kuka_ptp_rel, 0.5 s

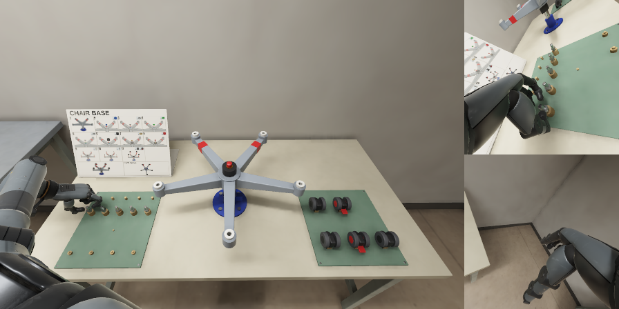R joints -2 69 22 108 50 -87 39, 499 -578 371, 0 -1 -100, 82 -57 0, 96, tips 17 -13 122, 29 106 123, 6 107 125, -18 107 121. L joints 0 56 26 42 86 -79 -93, 318 698 32, 0 0 -100, -83 55 0, 11, tips 17 -27 107, 26 -65 109, 6 -44 75, -13 -40 67. Torso joints 681. Base. Head 23 43. Camera 127 32 716, 67 28 -68, 39 -92 0

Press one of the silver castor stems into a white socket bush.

R: PTP_REL {A1 0.04, A2 0.02, A3 -0.05, A4 -0.02, A5 0.00, A6 0.00, A7 0.02}
L: PTP_REL {A1 0.24, A2 0.03, A3 -0.11, A4 -0.36, A5 -0.04, A6 0.02, A7 -0.17}
L: GRIP(3.5)
L: SET_thumb({thumb_x -0.1, thumb_y -5.4, thumb_z 0.1})
L: SET_index({index_x 0.1, index_y 4.3, index_z -0.2})
